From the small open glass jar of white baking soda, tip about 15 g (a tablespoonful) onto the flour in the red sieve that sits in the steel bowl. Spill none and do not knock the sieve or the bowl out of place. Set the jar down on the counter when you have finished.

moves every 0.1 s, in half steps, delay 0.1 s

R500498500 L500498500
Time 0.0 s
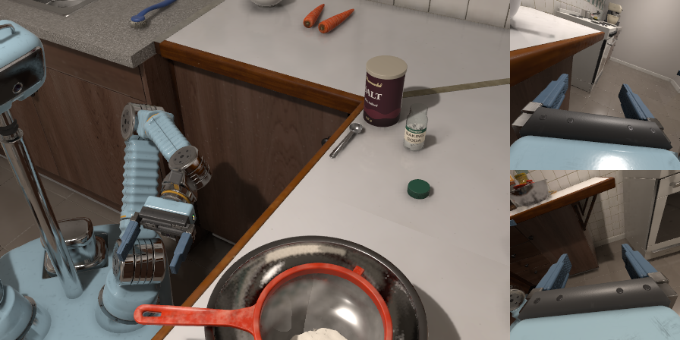C540 R311705396577526442438510422094e277700509 L439698427472516405404494528094e417706550

R500492500 L500494500
R500480500e500482500 L500480500e500482500
R500464500e500464500 L500464500e500464500
R500452500e500456500 L500452500e500454500
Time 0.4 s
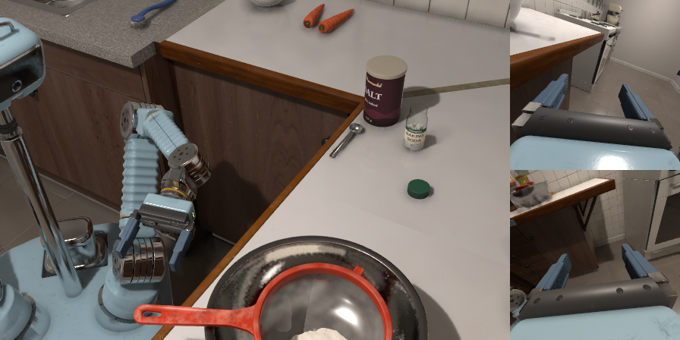C540 R311701396577525442438510422094e277696509 L439694427472516405404494528094e417702550

R500444500e501456499 L500444500e499454496
R501450499e501458499 L500448500e500456497
R501456499e500458500 L500456500e500458500
R501456501e500458500 L501458499e500458500
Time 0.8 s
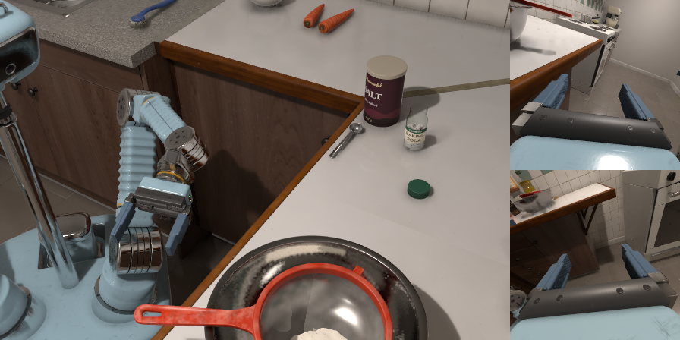C540 R311691396577526442438510422094e277687508 L439683427472516406404494528094e417692550

R500456500e500458500 L501458499e500458500
R500466500e499460501 L500468500e503462503
R500482500e497472503 L500482500e503474506
hold
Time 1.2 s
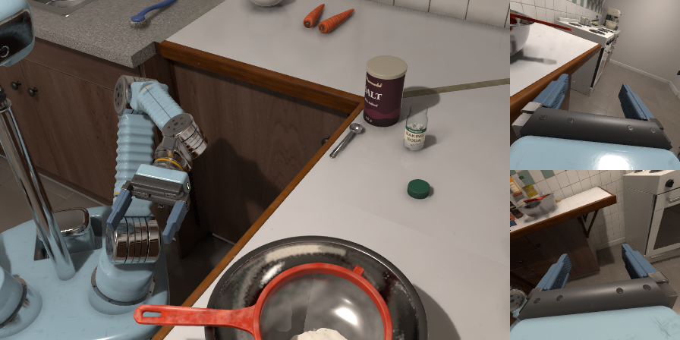C540 R311684396577525442438510422094e277679509 L439677427472516405404494528094e418684550

hold
hold
hold
L517484497494496500500
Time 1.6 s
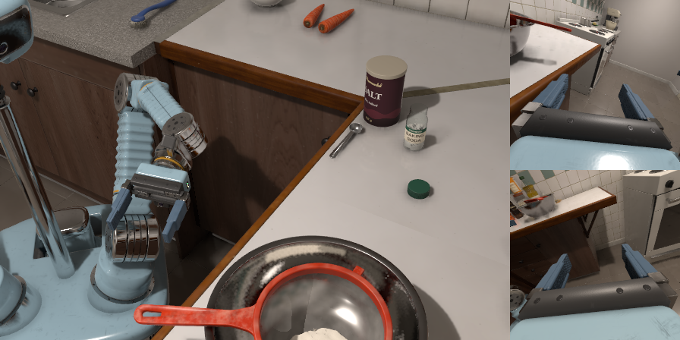C540 R311684396577525442438510422094e277679509 L439677427472516405404494528094e418684550

L534470494489490500500
L557454491484484501500
L576438488479478501500
L596428491475472500500
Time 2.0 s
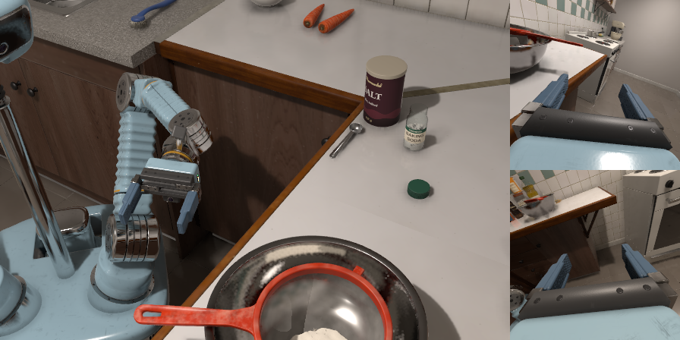C540 R311684396577525442438510422094e277679509 L450668425482505402402496518094e421684549

L612424495473468502500
L620426501473464504500
L626430507475462506500
L629440512477460506500
